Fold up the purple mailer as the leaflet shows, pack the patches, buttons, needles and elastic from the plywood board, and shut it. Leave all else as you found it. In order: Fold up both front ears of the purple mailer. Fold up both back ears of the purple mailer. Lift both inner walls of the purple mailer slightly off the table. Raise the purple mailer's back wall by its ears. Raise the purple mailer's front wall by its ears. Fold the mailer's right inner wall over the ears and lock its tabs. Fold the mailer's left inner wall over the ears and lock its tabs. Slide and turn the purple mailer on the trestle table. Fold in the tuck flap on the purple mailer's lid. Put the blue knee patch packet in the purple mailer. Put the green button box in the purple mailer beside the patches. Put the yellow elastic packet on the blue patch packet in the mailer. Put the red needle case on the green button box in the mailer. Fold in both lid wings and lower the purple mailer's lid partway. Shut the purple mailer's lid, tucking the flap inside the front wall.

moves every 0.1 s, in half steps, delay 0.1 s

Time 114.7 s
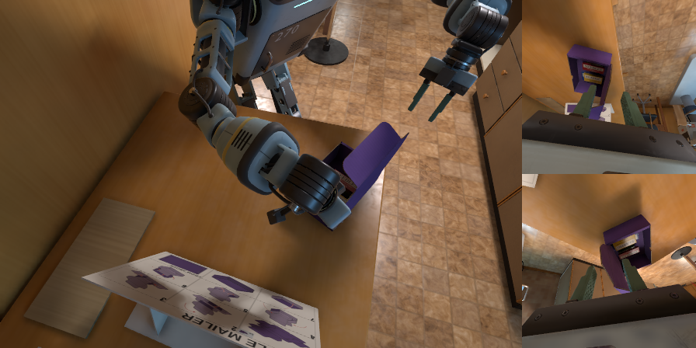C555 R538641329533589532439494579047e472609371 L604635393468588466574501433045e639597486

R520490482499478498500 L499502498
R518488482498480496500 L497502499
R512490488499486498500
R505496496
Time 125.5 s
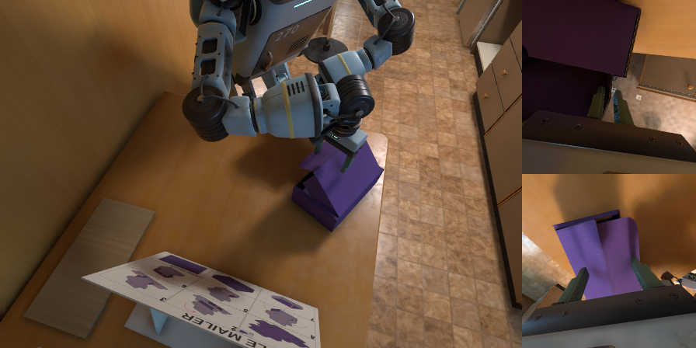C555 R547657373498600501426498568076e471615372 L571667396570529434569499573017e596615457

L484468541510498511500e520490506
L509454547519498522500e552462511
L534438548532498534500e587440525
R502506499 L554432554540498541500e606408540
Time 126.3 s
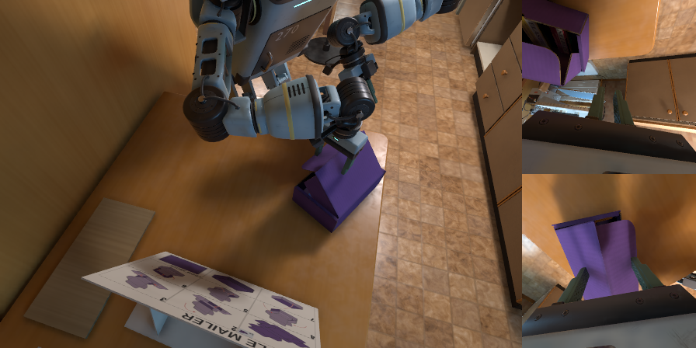C555 R547658372498600501427498568076e472615372 L583647419546578457568500573017e624592471

R506516495 L566488577532498534500e581500601
R505516497 L552492562526498527500e560506584
R501516497 L528496535515498517500e530502548
R497516499500500500497
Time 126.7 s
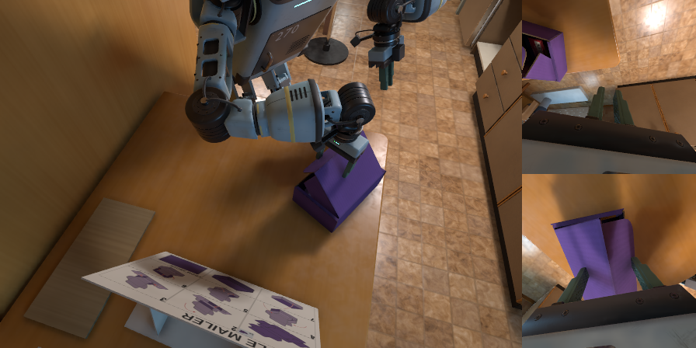C555 R548661372498600501427498568076e473616372 L596645435526593476567500574017e642590492

hold
hold
hold
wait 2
R505510493501506502490
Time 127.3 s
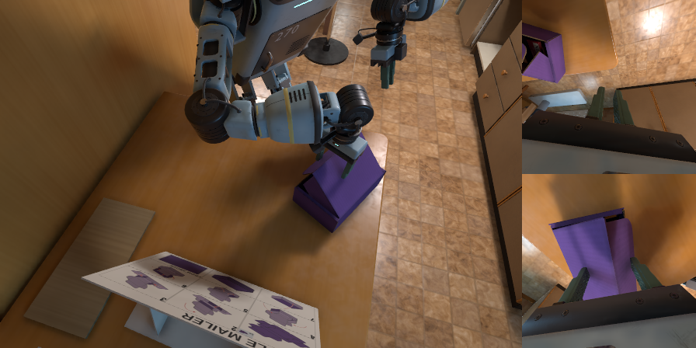C555 R548662372499600501426499568074e472617372 L596645435525594477567501574017e643590494

R509518487499510503490
R505520491499506503485
R496522502
R490522507
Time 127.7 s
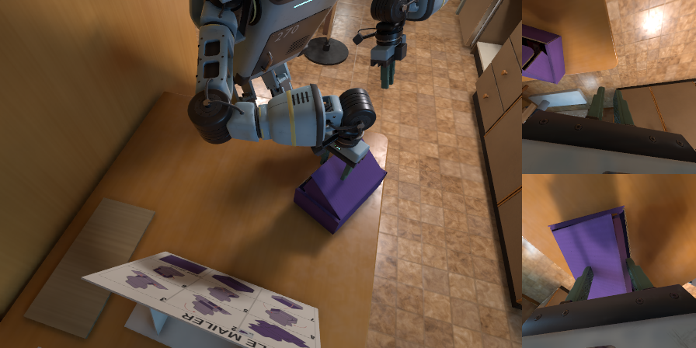C555 R550664370499600500429499571053e474618373 L596645435525594477567501574017e643590494

R490524507
R492524506
R492528506504500503506
R490530507
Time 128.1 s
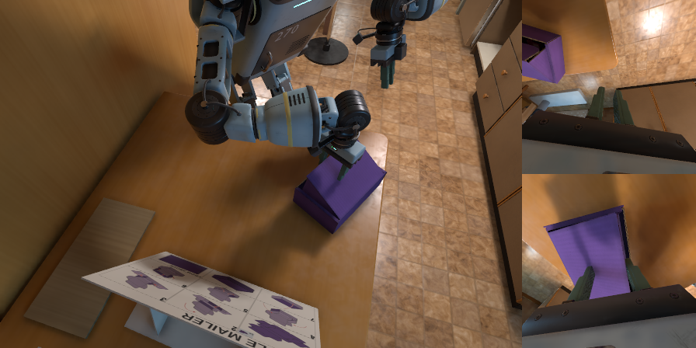C555 R549666371501600499429501571054e472619373 L596645435525594476567501574017e643590494

R490532507
R493528503
R495522503
hold
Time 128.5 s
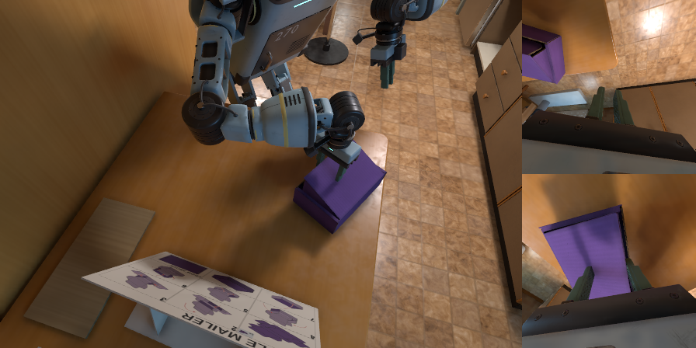C555 R548669372503600497430504571056e470620373 L596645435525594476567501574017e643590494

hold
R488524508509500509515
R483528515
R487522511
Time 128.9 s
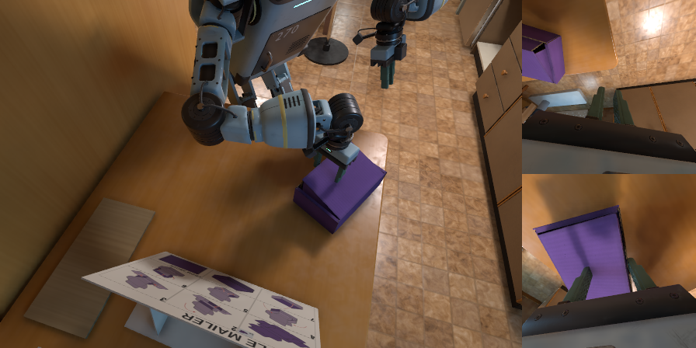C555 R547671373501600499429501571070e469621373 L596645435525594477567501574017e643590494

R492516506
R494524505
R495530504
R497530504
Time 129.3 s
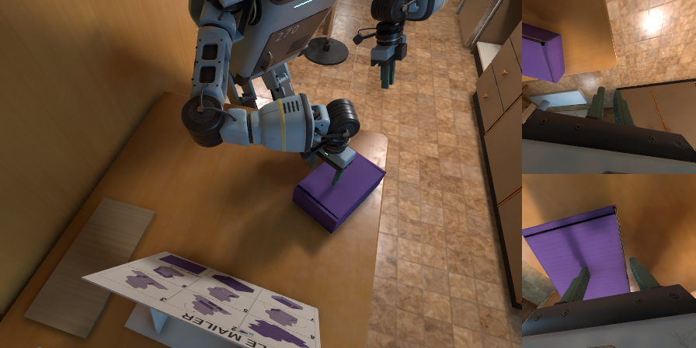C555 R545675374499600501430499571071e468622374 L596645435525594477567501574017e643590494

R496524502
R496526502
R496528502
hold
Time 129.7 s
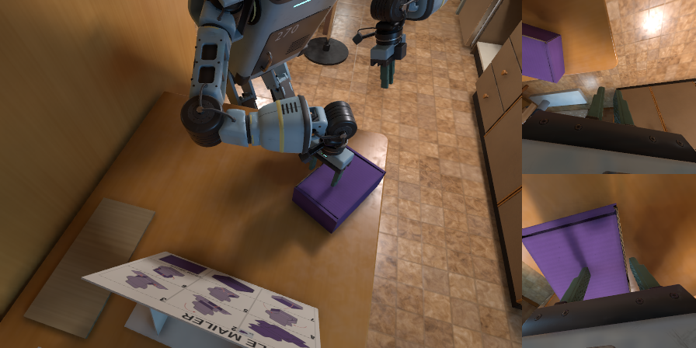C555 R545677374501600499430501571070e468624374 L596644435525594476567501574017e643590494

hold
R495508503 L503500496500500500540
R496486502 L503500496500500500540
R498466501 L501500497500500500540
